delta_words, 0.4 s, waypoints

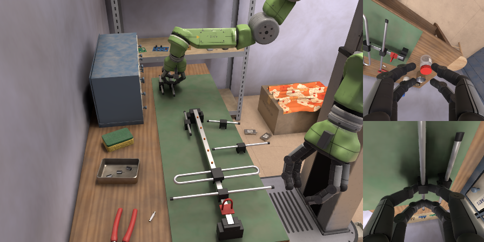R -49 638 1202, -17 89 42, -98 -12 -13, 13, tips 19 -15 145, 18 14 146, -18 5 145, -18 -3 145. L 245 474 417, -34 91 -25, 59 0 -81, 30, tips 19 23 147, 18 -23 146, -18 -22 146, -18 22 146. Base. Camera 683, 0 58 81, 100 1 0

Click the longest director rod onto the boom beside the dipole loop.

R up 8 near 2 close 13t500538474i500450458m500453456r500547453 L right 1 near 1 open 1i500500500m500500500r500500500 B500499500
